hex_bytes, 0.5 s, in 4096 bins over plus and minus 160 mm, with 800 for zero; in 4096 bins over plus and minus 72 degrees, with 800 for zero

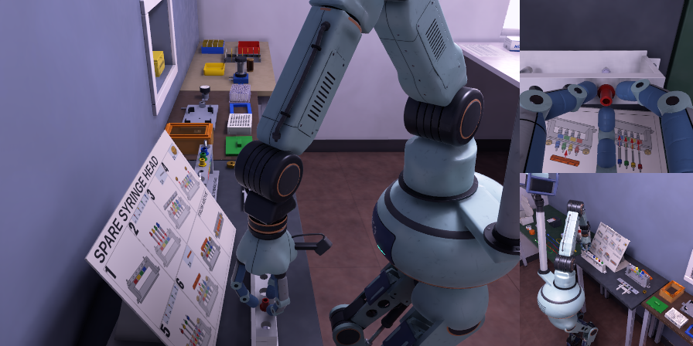R 16 554 539, 0 100 0, -48 0 -88, 22, tips 0 -19 146, 16 10 147, -16 10 147. Base. Camera 1452, 1 49 87, 100 -1 0

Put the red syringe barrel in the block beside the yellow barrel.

800800800800800800F4980085E80079A7BD8038657C4802800800800
